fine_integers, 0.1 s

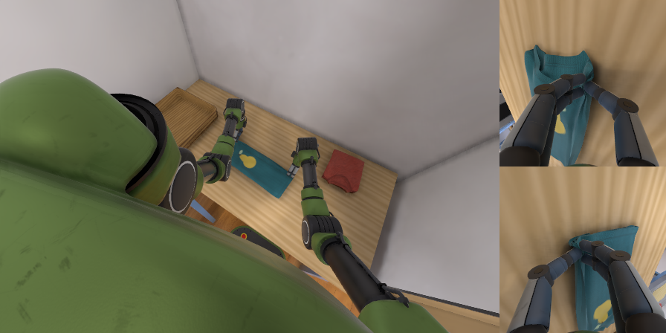R 521 55 31, -42 0 -91, -91 1 42, 0, tips 0 -10 145, 12 3 146, -12 3 147. L 545 436 30, -42 0 -91, 91 0 -42, 0, tips 0 11 145, 12 -4 147, -12 -4 146. Base. Camera 88 37 857, 38 25 -89, 55 -84 0
52074,5543,3080,19729,-19930,-4371,0,0,-978,14460,1152,309,14623,-1151,322,14655,54501,43581,3000,-19892,-19787,4324,0,0,1070,14462,1152,-437,14656,-1152,-410,14610,0,0,0

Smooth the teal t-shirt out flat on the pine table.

51208,5532,4062,19826,-20220,-4106,0,0,1247,13273,1151,-1409,13689,-1152,-1496,13697,53674,43599,4039,-20195,-19825,4027,0,0,-1159,13286,1151,1448,13669,-1152,1262,13740,12,-4,-1
